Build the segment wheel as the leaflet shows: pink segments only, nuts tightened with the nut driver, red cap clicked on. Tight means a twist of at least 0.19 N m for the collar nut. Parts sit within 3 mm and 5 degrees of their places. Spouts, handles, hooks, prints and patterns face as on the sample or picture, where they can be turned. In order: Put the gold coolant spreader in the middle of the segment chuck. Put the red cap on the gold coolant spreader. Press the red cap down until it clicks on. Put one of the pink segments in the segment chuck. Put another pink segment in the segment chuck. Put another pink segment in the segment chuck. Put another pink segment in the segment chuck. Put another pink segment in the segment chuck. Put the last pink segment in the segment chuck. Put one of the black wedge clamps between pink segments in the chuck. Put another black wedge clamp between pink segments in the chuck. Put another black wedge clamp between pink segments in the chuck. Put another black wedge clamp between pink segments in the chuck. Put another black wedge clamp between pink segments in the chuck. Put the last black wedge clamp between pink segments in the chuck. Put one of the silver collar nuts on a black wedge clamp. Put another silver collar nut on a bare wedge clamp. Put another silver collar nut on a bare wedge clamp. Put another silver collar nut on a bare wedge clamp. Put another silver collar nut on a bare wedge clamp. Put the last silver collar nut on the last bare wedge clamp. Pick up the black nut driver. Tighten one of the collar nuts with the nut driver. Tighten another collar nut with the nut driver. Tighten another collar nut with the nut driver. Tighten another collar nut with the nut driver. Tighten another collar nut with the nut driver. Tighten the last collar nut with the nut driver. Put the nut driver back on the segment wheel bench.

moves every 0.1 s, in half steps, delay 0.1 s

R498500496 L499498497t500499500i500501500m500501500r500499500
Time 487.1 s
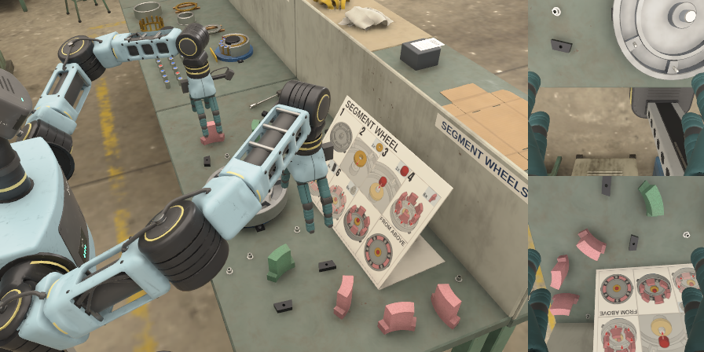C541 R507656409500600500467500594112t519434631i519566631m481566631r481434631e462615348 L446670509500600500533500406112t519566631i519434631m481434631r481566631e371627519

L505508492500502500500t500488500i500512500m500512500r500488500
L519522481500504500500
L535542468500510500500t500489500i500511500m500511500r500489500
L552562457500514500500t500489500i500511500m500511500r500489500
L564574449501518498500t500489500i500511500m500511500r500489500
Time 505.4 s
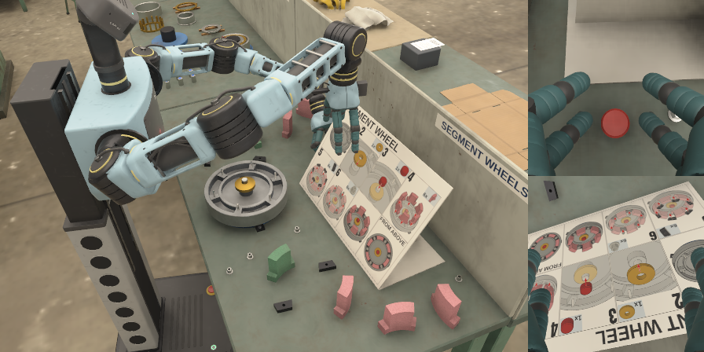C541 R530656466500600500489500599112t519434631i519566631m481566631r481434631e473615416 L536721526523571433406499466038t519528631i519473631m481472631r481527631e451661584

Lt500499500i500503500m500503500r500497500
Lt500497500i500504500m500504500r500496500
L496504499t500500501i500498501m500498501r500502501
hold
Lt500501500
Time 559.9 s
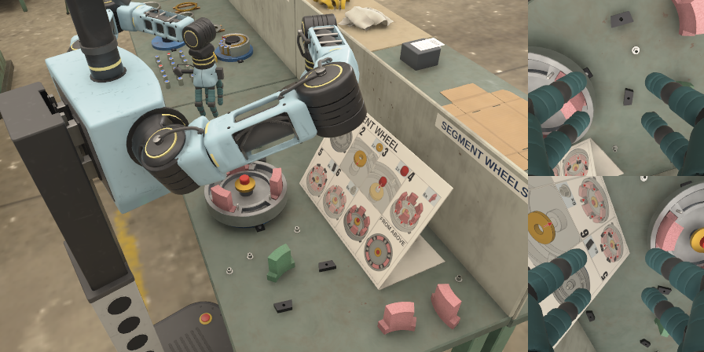C541 R519657480500600499400500495044t518470631i519530631m481530631r481470631e517596403 L446676533500600500516500599044t519530631i519470632m481469631r481530631e378616566

hold
hold
hold
hold
L492516518500494500500
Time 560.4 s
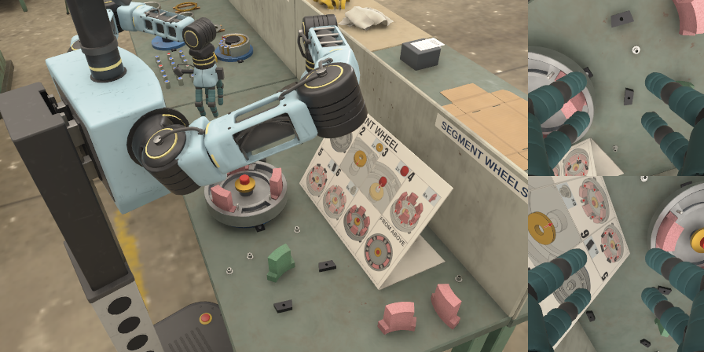C541 R519657479500600500400500495044t518470631i519530631m481530631r481470631e517596403 L447676532500600500516500599044t519530631i519470632m481469631r481530631e378616566

L489534541500488500500
L480558570500478500500
L475574594500470500500
L469588611500462500500
L464594618501458501500
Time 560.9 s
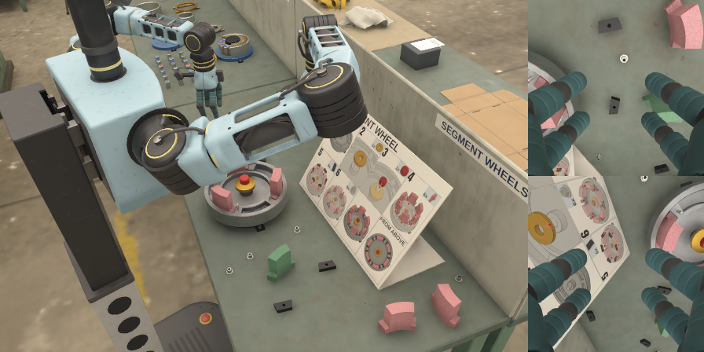C541 R519657479500600500400500495044t518470631i519530631m481530631r481470631e517596403 L445683541500600499506501600044t519530631i519470632m481469631r481530631e372619565

L467590612503458500500
L471582601503464500500
L476566583503472500500
L481552564503480500500
L487532542
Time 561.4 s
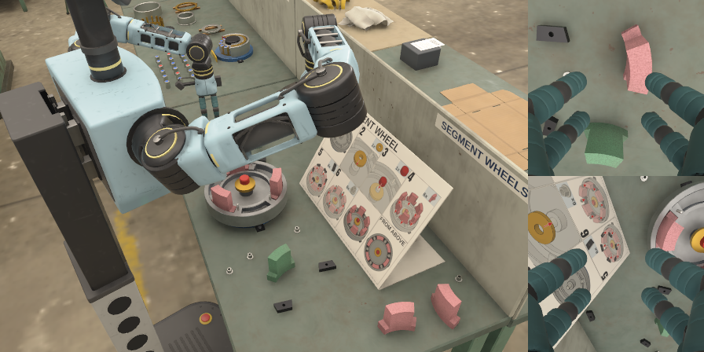C541 R519657479500600500400500495044t518470631i519530631m481530631r481470631e517596403 L439700562500600499481501598044t519530631i519470632m481470631r481530631e366622563

L492516521
hold
hold
hold
hold
hold
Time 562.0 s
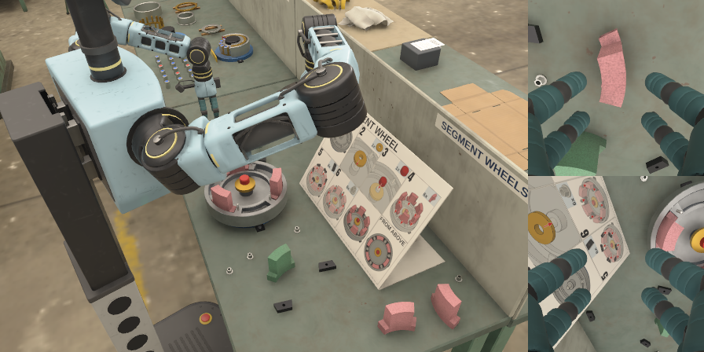C541 R519657479500600500400500495044t518470631i519530631m481530631r481470631e517596403 L438704568500600500476500597044t519530631i519470632m481470631r481530631e366623563

hold
L502498496
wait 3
L497510494t500499500i500502500m500502500r500499500
L496522493t500496499i500506499m500506499r500494499
L495534491500498500500t500499500i500501500m500501500r500499500
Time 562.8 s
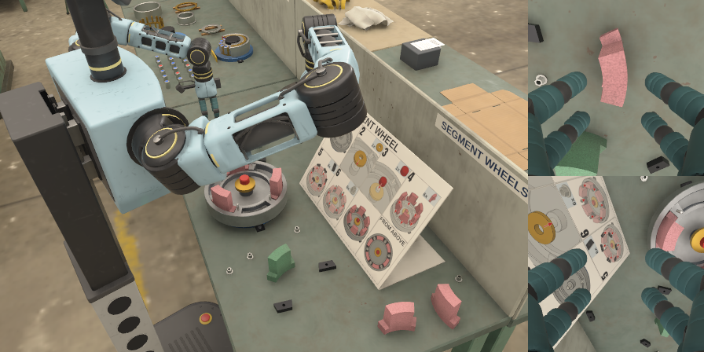C541 R519657479500600500400500495044t518470631i519530631m481530631r481470631e517596403 L438705567500600500476500597043t519530631i519470632m481470631r481530631e366623563

L495538491t500496500i500506499m500506499r500495500
L495540494t500501500i500499500m500499500r500501500
L495538494
L496532496
L499524496
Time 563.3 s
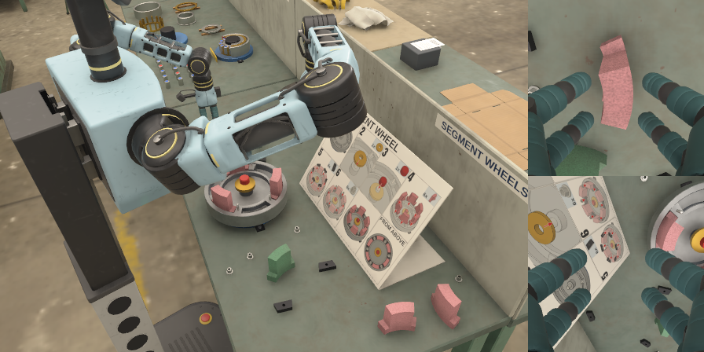C541 R519657479500600500400500495044t518470631i519530631m481530631r481470631e517596403 L437713566499600500475500597039t519528631i519473631m481473631r481528631e368625563

hold
hold
hold
hold
L500500497t500495500i500506500m500506500r500495500
Lt500489500i500512500m500512500r500489500
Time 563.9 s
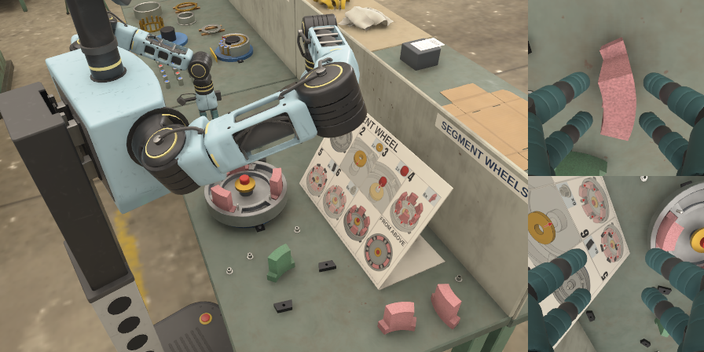C541 R519657479500600500400500495044t518470631i519530631m481530631r481470631e517596403 L437715566500600500475500597040t519528631i519472631m481472631r481528631e369626564

Lt500489500i500512500m500512500r500489500
L499500499t500489500i500511500m500511500r500489500
Lt500496498i500508497m500508497r500492497
Lt500487494i500522489m500522489r500479490
Lt500478488i500535479m500534479r500466480
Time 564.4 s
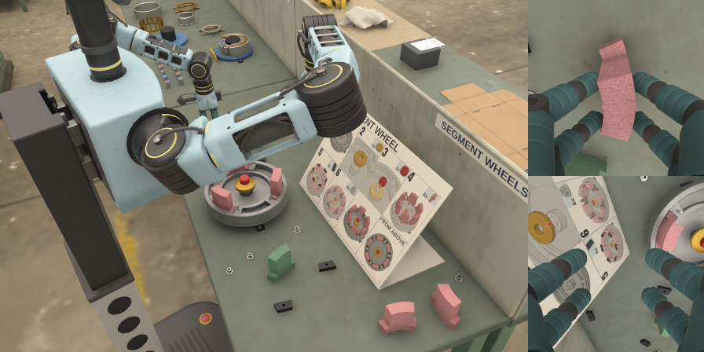C541 R519657479500600500400500495044t518470631i519530631m481530631r481470631e517596403 L437715566500600500475500597020t519519631i519482631m481482631r481519631e369626564

Lt500476488i500535478m500535478r500464479
Lr500465479
L500494497
L503474492500504500500
L510450485500508500500e499484501
L525426463500516500500
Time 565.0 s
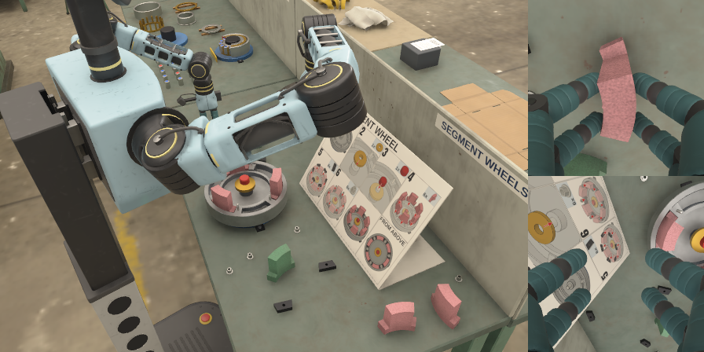C541 R519657479500600500400500495044t518470631i519530631m481530631r481470631e517596403 L437715566500600500475500597018t519518630i519484630m481484630r481518630e368626564

L543412438500526500500
L563408412500536500500
L576408394500546500500
L585416383500552500500e596482515
L591422377500556500500e614478511
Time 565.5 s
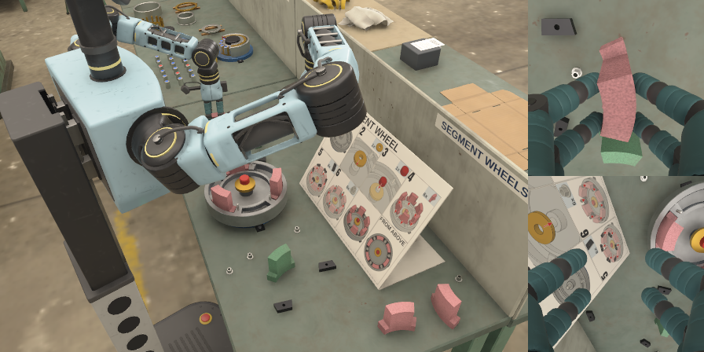C541 R519657479500600499400500495044t518470631i519530631m481530631r481470631e517596403 L446700555500600500493500600018t519518630i519484630m481484630r481518630e373623565

L593430373500558500500e630478505
L593436370500560500500e638478492
L594444366500560500500e644478481
L596454365500558500500
L596468368499554499500
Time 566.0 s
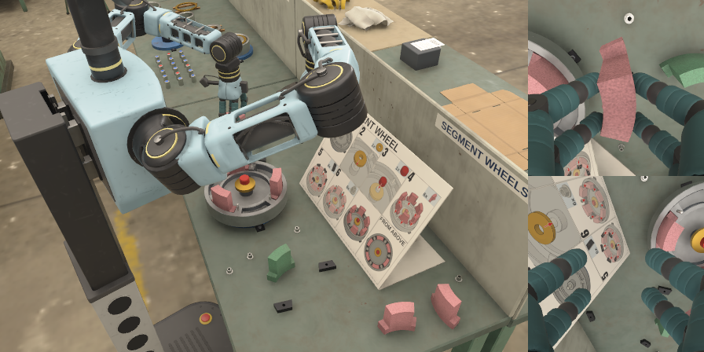C541 R519657479500600499400500495044t518470631i519530631m481530631r481470631e517596403 L464686531499600501532500595018t519518630i519484630m481484630r481518630e398618565

L590486373499548499500
L576512391499540499500
L560538415499532499500
L538552443499522499500e559522464
L518556470499514499500
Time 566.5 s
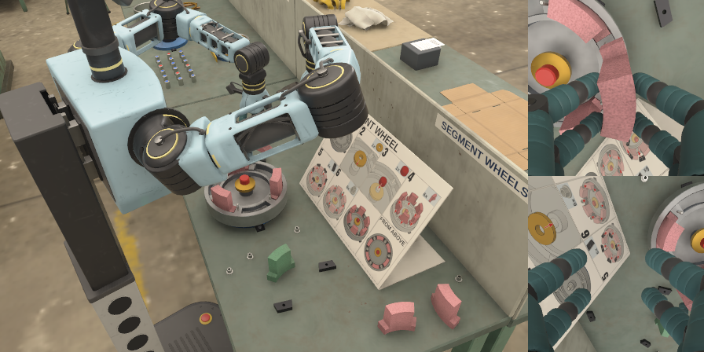C541 R519657479500600500400500495044t518470631i519530631m481530631r481470631e517596403 L481685508499600501560500580018t519518630i519484630m481484630r481518630e423619556

L506542489
hold
hold
hold
hold
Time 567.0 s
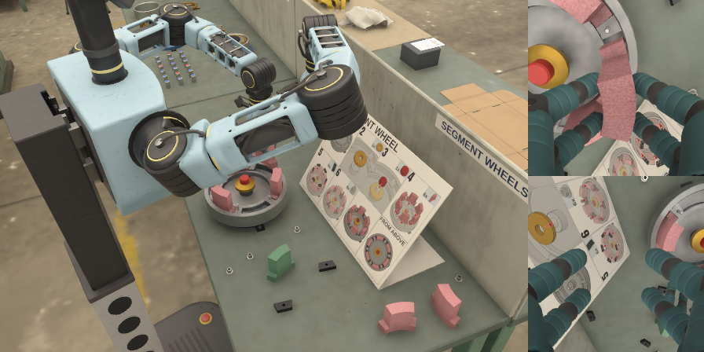C541 R519657479500600500400500495044t518470631i519530631m481530631r481470631e516597403 L484692504499600501565500576017t519518630i519484630m481484630r481518630e427622553

hold
hold
hold
L496498501
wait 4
L497500500
L497504500
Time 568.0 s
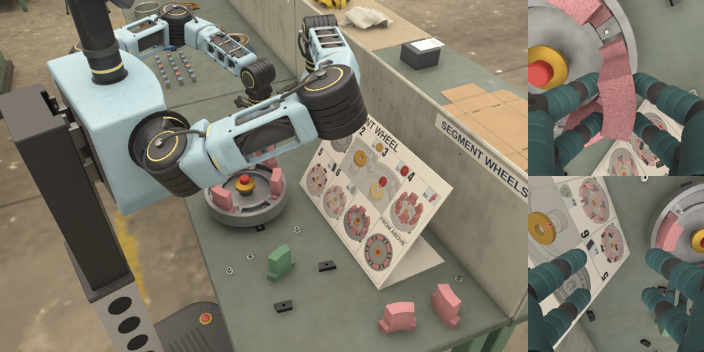C541 R519657479500600500400500495044t518470631i519530631m481530631r481470631e516597403 L483693505499600500564500577017t519518630i519484630m481484630r481518630e427622553

L497510500
L499512499
L500512500499500499500t499478490
L500512500
L497512500
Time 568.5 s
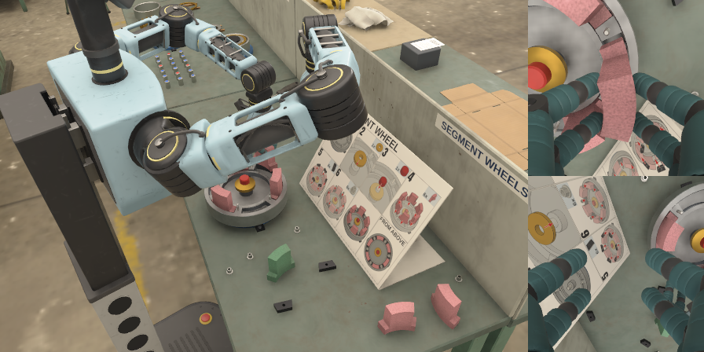C541 R519657479500600500400500495044t518470631i519530631m481530631r481470631e516597403 L484695505500600500564500577018t519518630i519484630m481484630r481518630e427623553

L497512500
L497514500
L497514500
L499514499
L499512499
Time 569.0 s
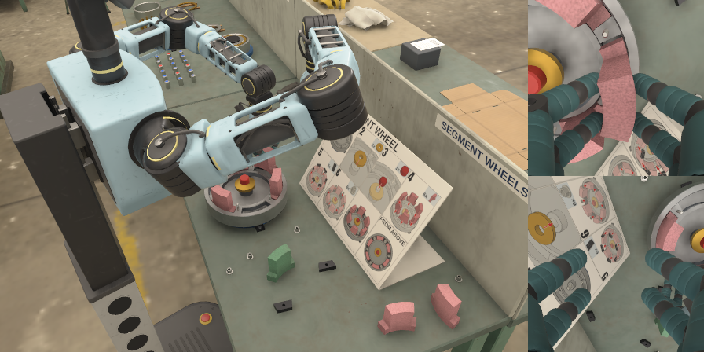C541 R519657479500600500400500495044t518470631i519530631m481530631r481470631e516597403 L484698505500600500564500577018t518518630i519484630m481484630r481518630e427624553

L499512499
L497512500
L497512500
L496512498
L499512499
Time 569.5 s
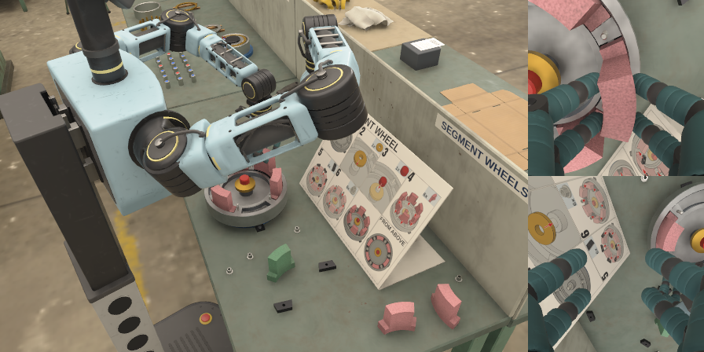C541 R519657479500600500400500495044t518470631i519530631m481530631r481470631e516597403 L484701505500600500564500577018t518518630i519484630m481484630r481518630e427626553

L499512499
L499512499
L497512500
L497512500
L497514500
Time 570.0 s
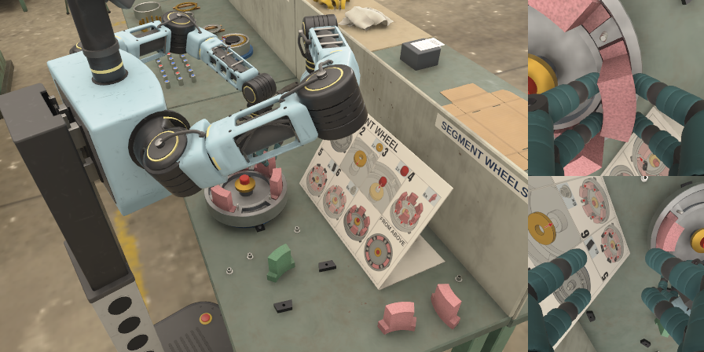C541 R519657479500600500400500495044t518470631i519530631m481530631r481470631e516597403 L484704505500600500564500577018t518518630i519484630m481484630r481518630e427627552

hold
L499506499
L499498499
hold
hold
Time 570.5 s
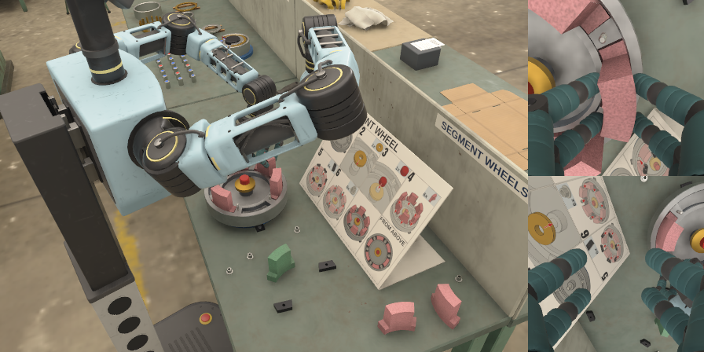C541 R519657479500600500400500495044t518470631i519530631m481530631r481470631e516597403 L484705505500600500564500577017t518518630i519484630m481484630r481518630e427628552

L497498500
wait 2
R505510476500508500500i500499501 L497500500t500484494i500526487m500526487r500474487
R514522454500516500500 Lt500495498i500508497m500508497r500492497
R527538420500528500500 Lt500501500i500499500m500499500r500501500
R537550395500540500500 Lt500503500i500497500m500497500r500503500
